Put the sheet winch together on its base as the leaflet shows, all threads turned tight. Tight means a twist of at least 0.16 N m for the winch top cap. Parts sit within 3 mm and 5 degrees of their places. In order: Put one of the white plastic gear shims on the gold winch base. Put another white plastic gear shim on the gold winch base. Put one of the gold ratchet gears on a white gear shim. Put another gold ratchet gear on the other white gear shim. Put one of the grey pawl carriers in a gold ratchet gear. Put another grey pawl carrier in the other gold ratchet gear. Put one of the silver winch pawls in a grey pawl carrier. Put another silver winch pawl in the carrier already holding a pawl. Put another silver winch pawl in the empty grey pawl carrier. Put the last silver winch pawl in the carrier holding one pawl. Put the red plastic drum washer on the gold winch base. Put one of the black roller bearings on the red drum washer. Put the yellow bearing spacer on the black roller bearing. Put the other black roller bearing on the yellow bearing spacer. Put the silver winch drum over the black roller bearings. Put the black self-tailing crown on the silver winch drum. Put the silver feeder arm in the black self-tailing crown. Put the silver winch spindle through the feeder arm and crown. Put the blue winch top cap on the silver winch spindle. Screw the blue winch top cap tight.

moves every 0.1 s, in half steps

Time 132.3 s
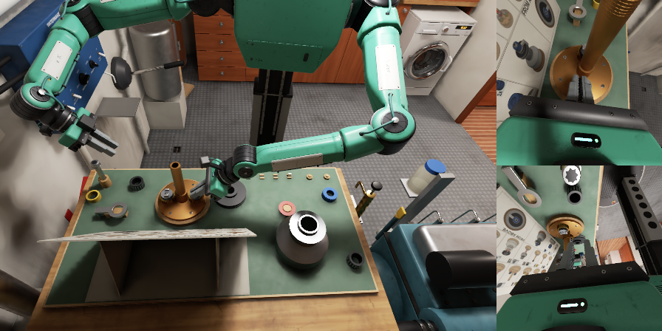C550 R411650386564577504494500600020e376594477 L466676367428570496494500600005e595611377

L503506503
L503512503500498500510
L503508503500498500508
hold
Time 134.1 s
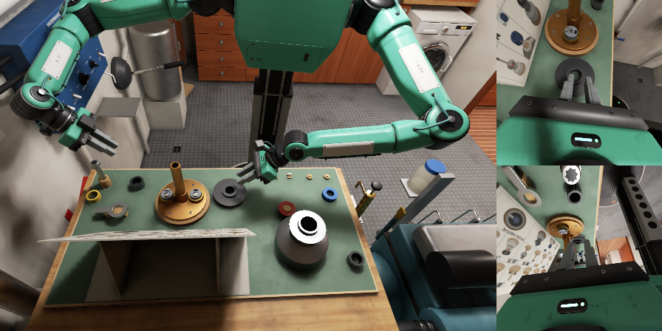C550 R411650386564577504494500600020e376594477 L504674382428570496494500600022e633611384

L591510542e582498540
L591510542e581492541
L592512541e578488544
L588512539e575484547
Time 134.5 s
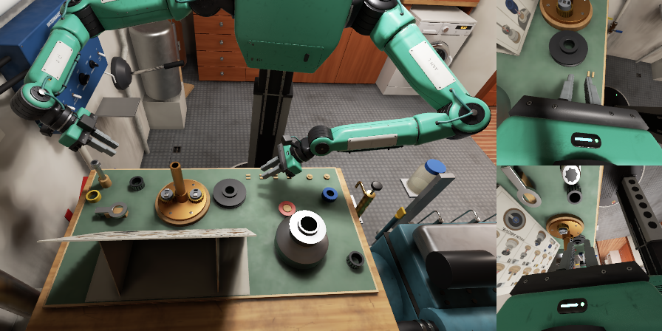C550 R411650386564577504494500600020e376595477 L521676390428570496494500600022e652611394

L591510539e576476550
L591510539e572472552
L585510537e564472551
L564508530e548474539
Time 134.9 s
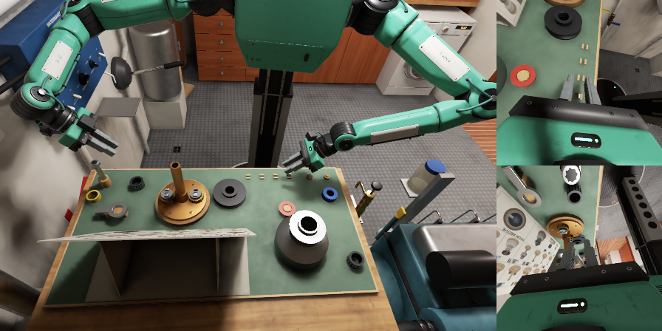C550 R411650386564577504494500600020e376595477 L541679398428570496494500600022e669605406

L544506520e529480525
L523502510e513486509
hold
hold
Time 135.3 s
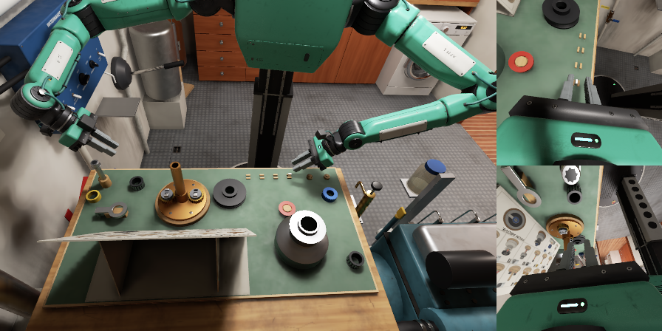C550 R411650386564577504494500600020e376595476 L549680402428570496494500600022e673603410

hold
L496514502
L489528501
L487532499
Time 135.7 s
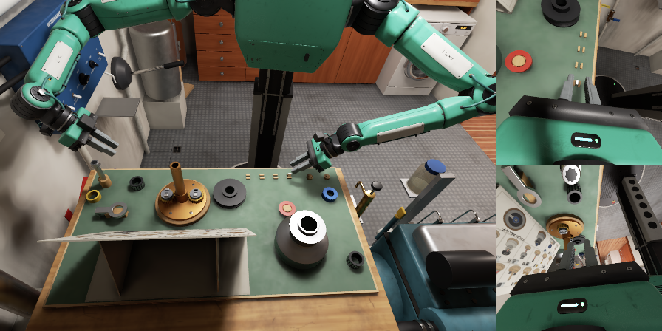C550 R411650386564577504494500600020e376595476 L548683401428570496494500600022e671606409

L490532499
L494528500
L497520500
L500510503
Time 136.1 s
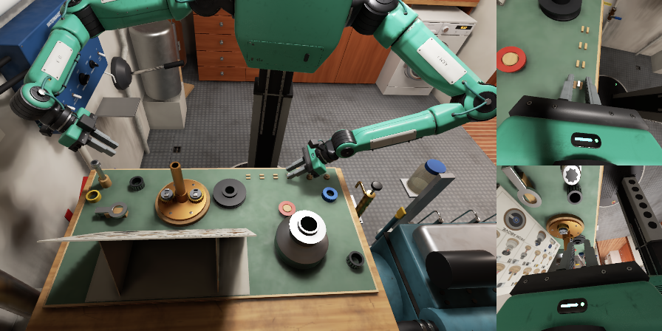C550 R411650386564577504494500600020e376595476 L546689401428570496494500600022e669610409

hold
hold
hold
L502498501500500500478
hold
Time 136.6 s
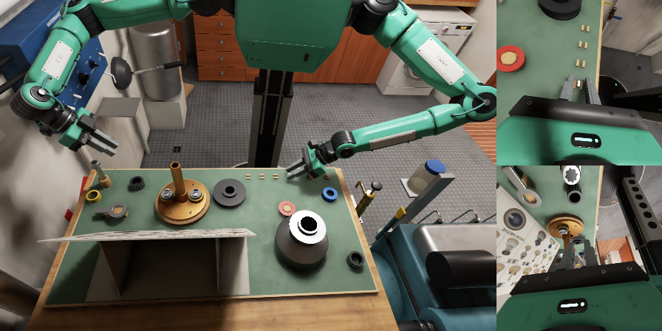C550 R411650386564577504494500600020e376595476 L546690401428570496494500600021e669611409

hold
hold
hold
hold
L502480501
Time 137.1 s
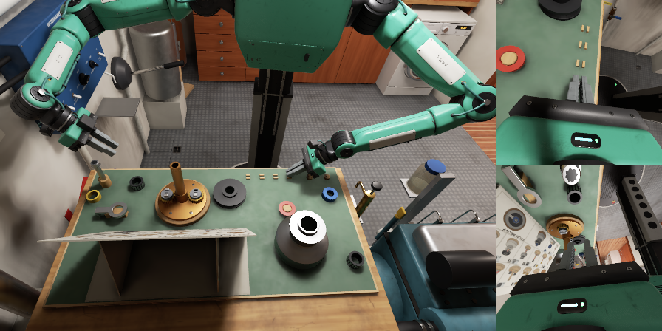C550 R411650386564577504494500600020e376595476 L546689401429570496494500600005e669611409

L497460500e504480493
L468456491e481490473
L435464480e451508452
L413472472e431520442
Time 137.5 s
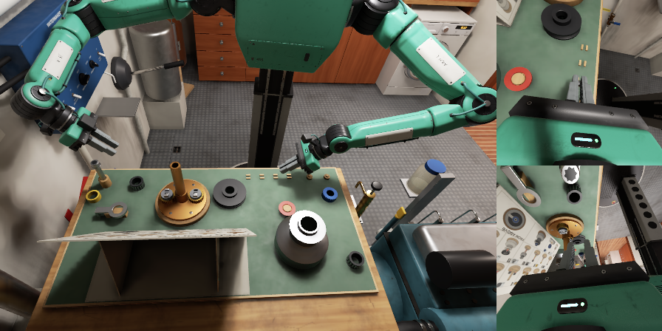C550 R411650386564577504494500600020e376595477 L536681398428570496494500600005e664609404

L406480468e422524443
L406482468e417522446
L406480468e413516448
L409478468e413508451
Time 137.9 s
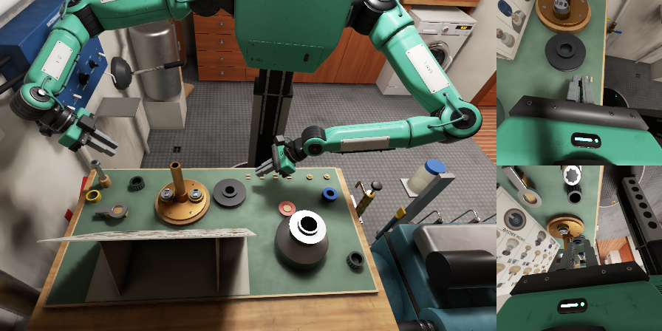C550 R411650386564577504494500600020e376595476 L514677390429570496494499600005e646614391

L409478468e410500454
L410476464e411492456
L408474462e408488459
L411474462e411486465
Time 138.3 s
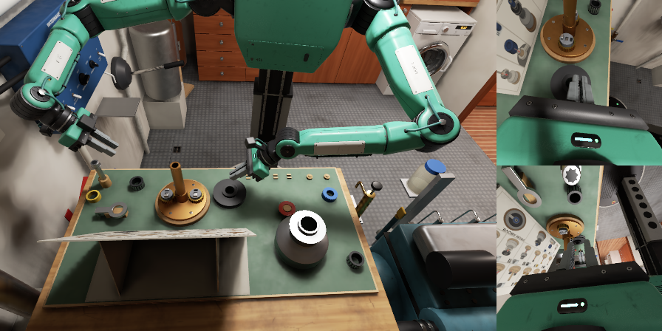C550 R411650386564577504494500600020e376595477 L493672382429570496494499600005e626613382

L414472465e412482470
L418474466e415482476
L430484471e427486484
L451502483e444500494
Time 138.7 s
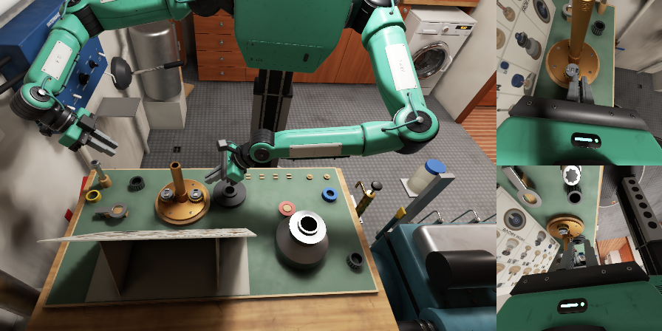C550 R411650386564577504494500600020e376595477 L475668374429570496494499600005e608609376

L473518495e465510501
L490516502
hold
hold
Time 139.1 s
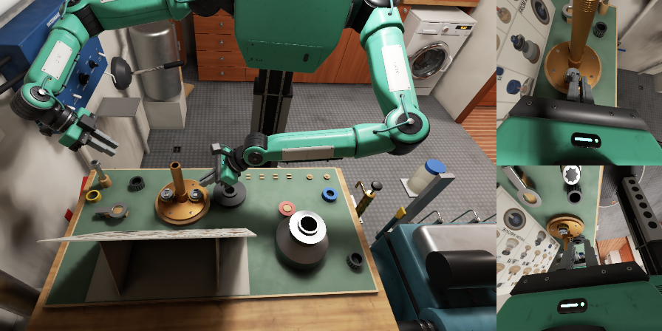C550 R411650386564577504494500600020e376594477 L473671374428570496494499600005e603611377

hold
L487502499
L473506498
L470506498
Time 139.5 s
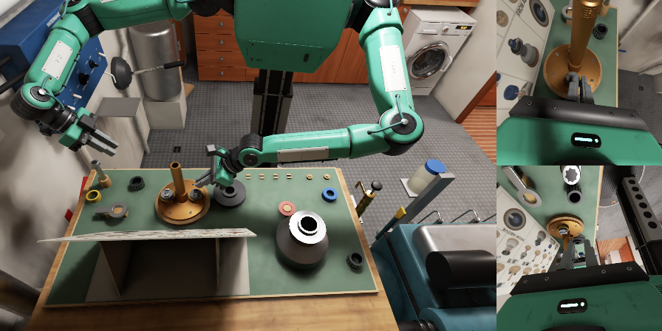C550 R411650386564577504494500600020e376595477 L469672373428570496494499600005e600611377

L474506499
L486510501
L499514502499500502500
L503514503
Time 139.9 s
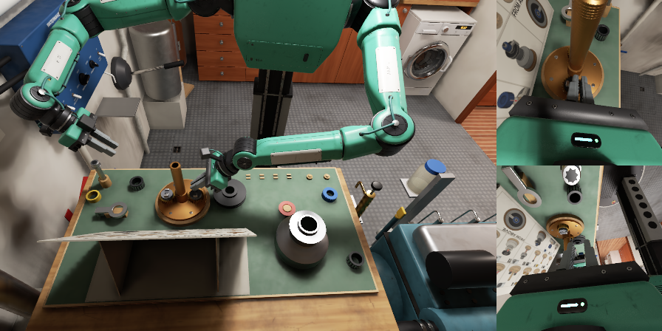C550 R411650386564577504494500600020e376595477 L466675373428569496494500600005e596613378

L503512503
hold
L502502501
hold
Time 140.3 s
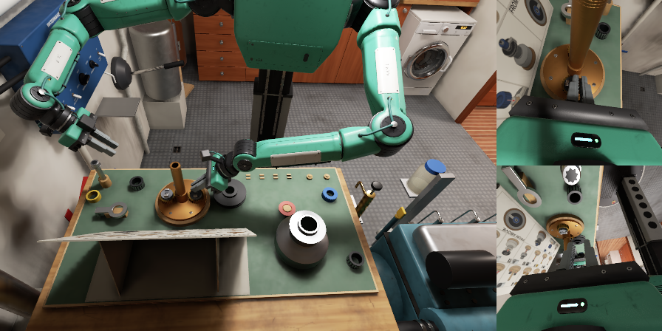C550 R411650386564577504494500600020e376595477 L466676373428569496494500600005e596614378

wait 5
L503496500
hold
hold
hold
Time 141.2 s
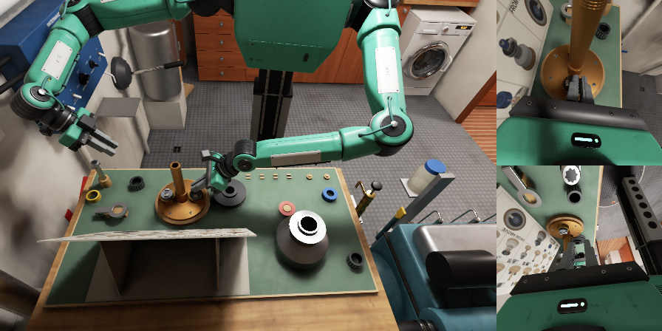C550 R411650386564577504494500600020e376595477 L466676373428569496494500600005e596614378

L503506503
L503512503498500499510
L502508501500500500508
hold
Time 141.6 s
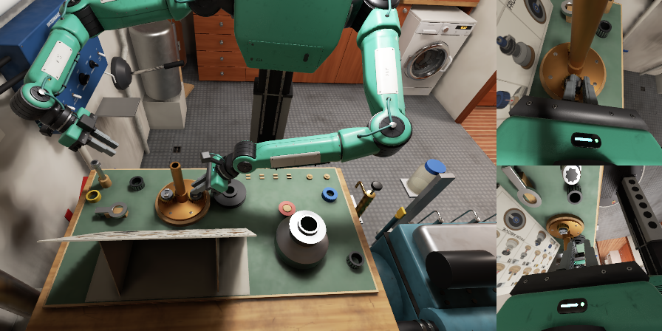C550 R411650386564577504494500600020e376595477 L466678373428570496495500600014e595615378

L503500503
hold
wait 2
R522504511500504500540 L516482503498500499503e509484492
R545512521500508500540 L531466504e526474488
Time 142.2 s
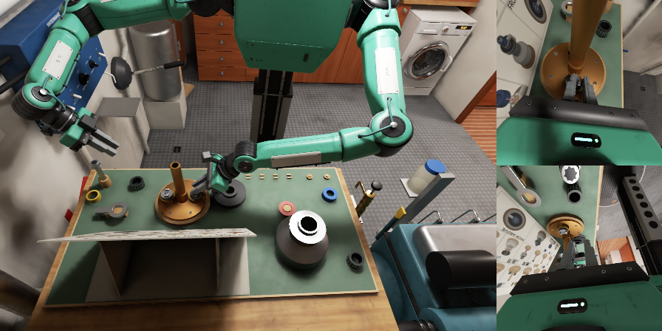C550 R412651386564577503495500600020e375594477 L466678373428570496494500600013e597614378

R566516531500510500540 L547456510500504500500e540466487
R582520540500514500521 L562454517500506497500
R591526545500516500500 L578456526501512493500
R592528543498516499500 L590464534501516490497
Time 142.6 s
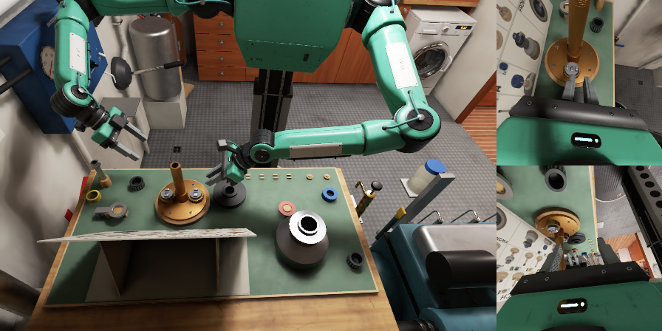C550 R427655393564577498504499600070e374583482 L478668375429571498498500600017e609606375

R589526541498516499500 L594468535499518489500
R589526541500516500500 L596468536499520489500e569438497
R591526539500516500500 L597466535501520490500e567438503
R591526532500516500500 L597468535501518487500e569446510
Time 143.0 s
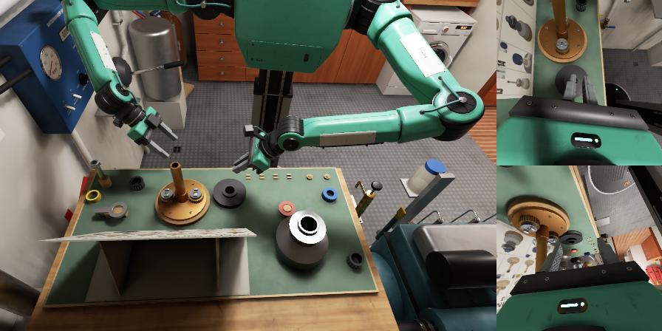C550 R449663403563577489517500598070e374581483 L501660383436577508513501599014e626593375

R595526519500516500500 L597468537499518489500e569450515
R598524503500516500500 L597468537499520489500
R598520482499516502500 L597466535499520489500
R594516468499516502500 L597466532498518490500
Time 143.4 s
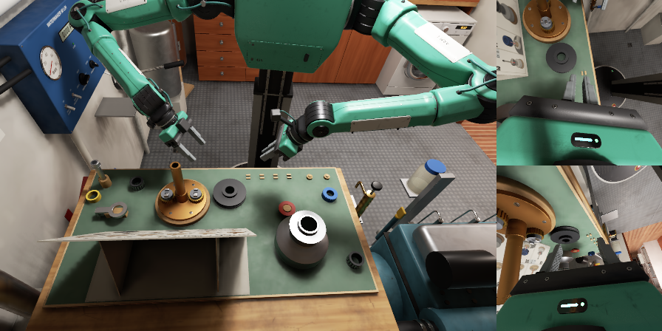C550 R471668403561577482529500596070e378604482 L522653390445582515526500596014e642583380

R594516460498518499500 L599468533496518489500
R592516456500518500500 L599468536496520489500e569460542
R591516457499516502500 L597466535496520489500e568460546
R592518458499516502500 L599466533496518489500
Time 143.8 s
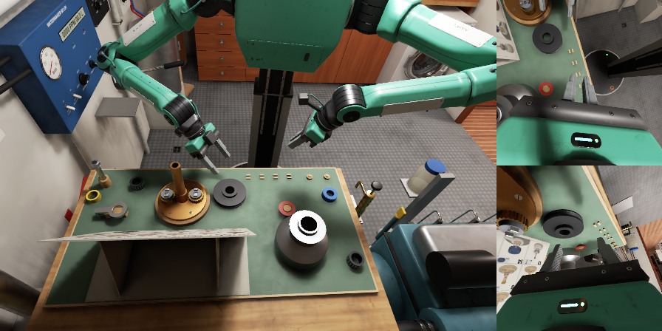C550 R491672393559577474541500591070e393632473 L544646397454587519539501592014e659574390

R591518460500516500500 L596468533496518489500
R592516456500516500500 L593468533496518489500e567474564
R592516456500516500500 L575474526498516493500e552478556
R591516457500516500500 L551482518500512494500
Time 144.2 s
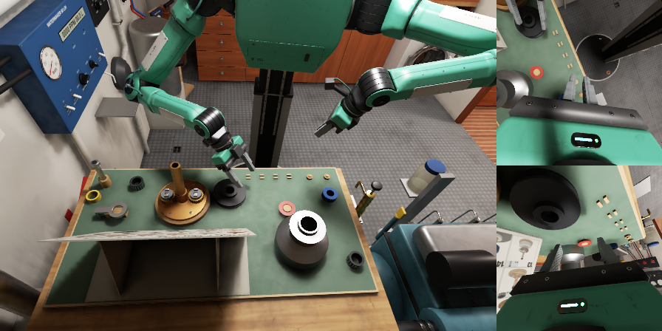C550 R512676383555577467552499586070e413652462 L563639403462590521550501586014e673569404

R588516457499516502500 L523492510
R587518459497516500500 L505498504
R587516459498516499500
R581516462500514500500
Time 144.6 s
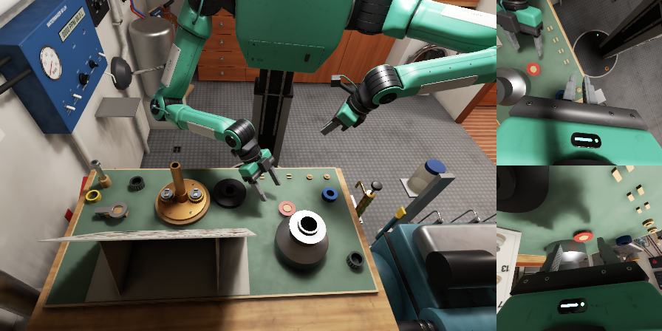C550 R532680373551577461562500579070e435662454 L566639404464591523553500585014e675568406

R566512470500512500500 L500498503
R544506480498508499500
R521502492
hold
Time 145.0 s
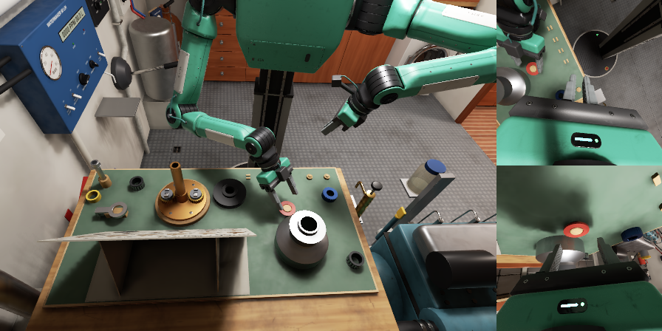C550 R543682368548577458566500575070e447665449 L567638404464590523553500585014e675568406

hold
hold
hold
hold
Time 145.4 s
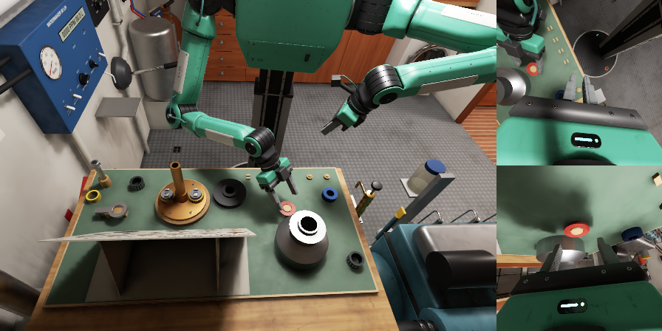C550 R542682368548576457566500575070e447665450 L566638404464591523553500585014e675568406

L496500502
hold
hold
L497498503
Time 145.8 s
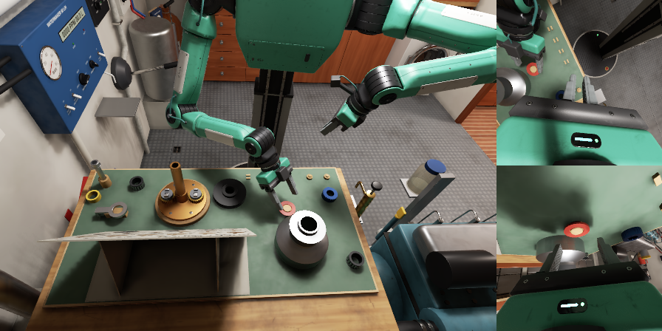C550 R542682368548576457566500575070e447665450 L566639404464591523552500585014e675568406

hold
hold
R504512498
R507524492
R507528492
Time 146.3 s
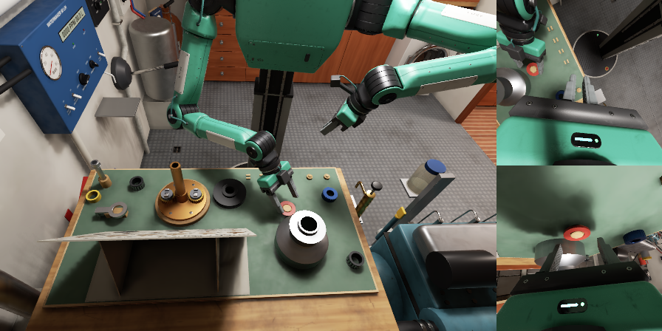C550 R544686367548577457566500575070e448666450 L566639404464591523553500585014e675568406

R507526492
R503524497
R500518500
R499510502
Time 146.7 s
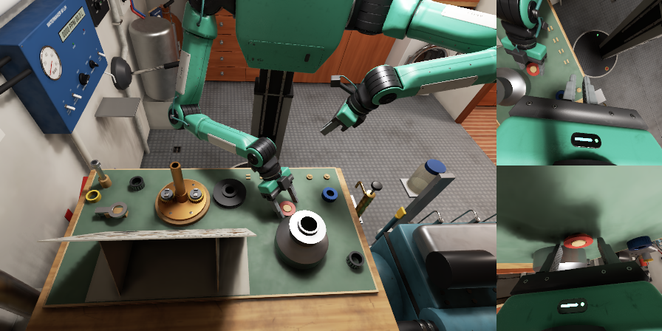C550 R545691366548577457566500575070e449666450 L566639404464591523553500585014e675568406

hold
hold
R497498503500500500478
hold
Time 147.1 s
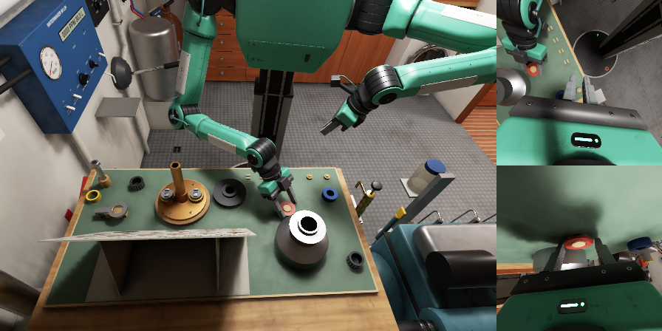C550 R545691366548577458566500575053e449666450 L566639404464591523553500585014e675568406

hold
hold
R500494503
R500476503500500500494
R495458506
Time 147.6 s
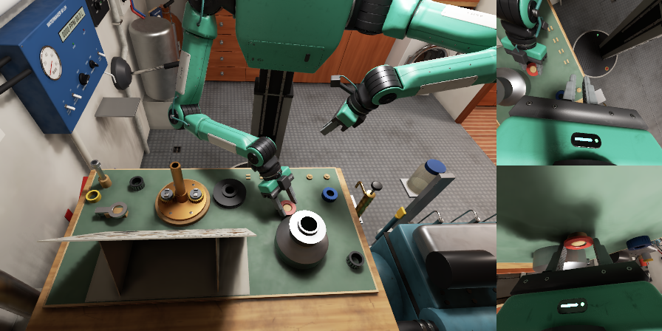C550 R545689366548577457566500575053e449666450 L566639404464591523552500585014e675568406

R469450526
R444448546
R434438548e445490529
R435426538
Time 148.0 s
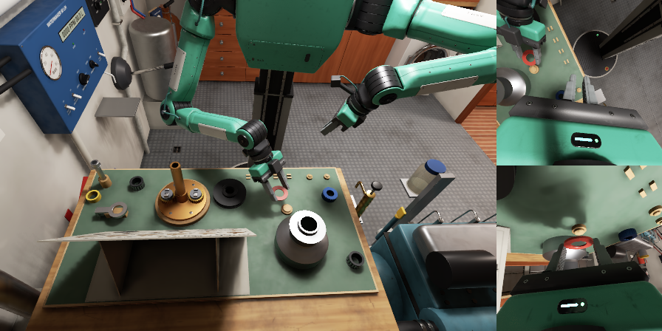C550 R535677373548576457566500575053e440664454 L566639404464590523552500585014e675568406

R443416519500498500500
R451408505
R454402497502496501500
R452402498
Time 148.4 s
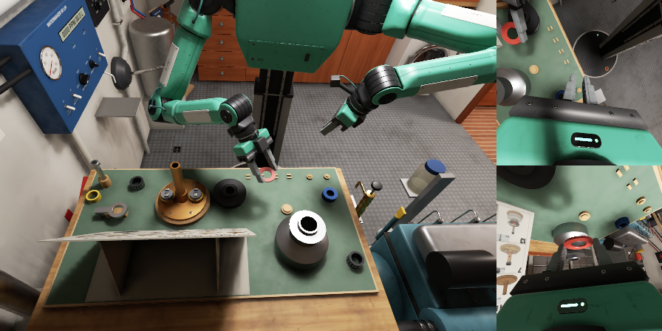C550 R523658375549577458565500576053e431659449 L566639404464590523552500585014e675568406

R442410497500496500500
R427420495
R412442495500496500500e439462503
R399464494e429462526
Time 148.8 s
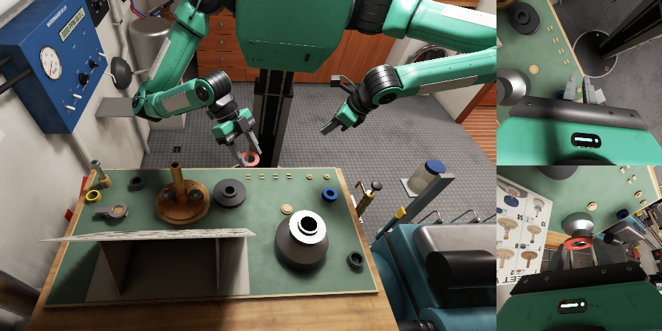C550 R510642374550577459563500577053e420651445 L566639404464590523553500585014e675568406

R393484494500498500500e424462545
R395494493500498500500e427460553
R395502493500496500500e433460558
R395506493e440460559
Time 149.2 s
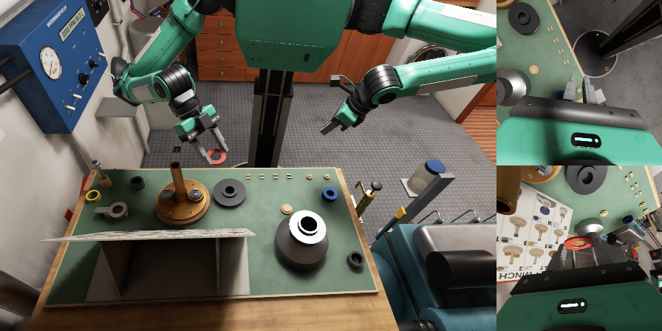C550 R484639372551577461561500579053e404642456 L566639404464591523552500585014e675568406

R395508493500498500500e449460559
R400510492499498502500e460464552
R422510495499498502500 L500500503
R446508498
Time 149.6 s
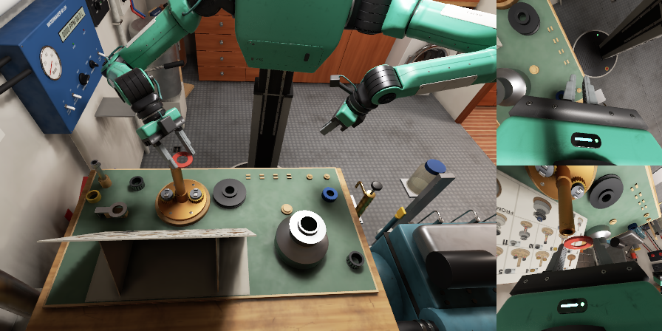C550 R464641371551577461560500580053e394634468 L566639404464591523552500585014e675568406

R472504499
hold
hold
hold
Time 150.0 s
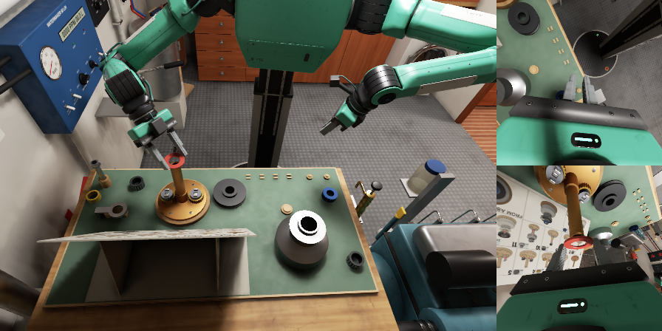C550 R459642370551577462560500580053e393632470 L566639404464591523552499585014e675568405

hold
R502508501
R501518498
R500520500
